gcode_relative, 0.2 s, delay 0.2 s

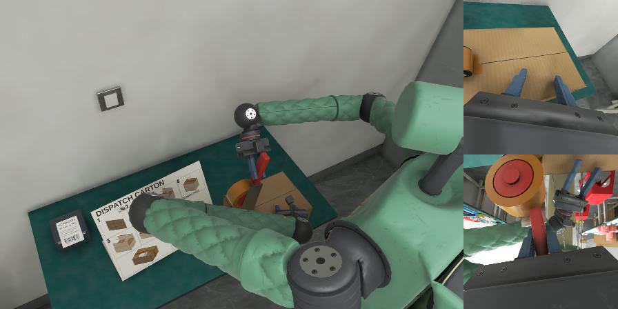R 522 -45 335, -72 31 -62, -20 -95 -24, 22. L 439 -138 138, 65 -48 -59, -60 -80 0, 55. Base. Camera -6 591 1375, 48 -45 -75, -64 -76 5

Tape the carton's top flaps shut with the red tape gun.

T1 G91 G1 X-7.5 Y-38.3 Z-2.8 A4.3 B-0.6 C0.0 S0.0
T2 G91 G1 X0.0 Y0.1 Z-2.8
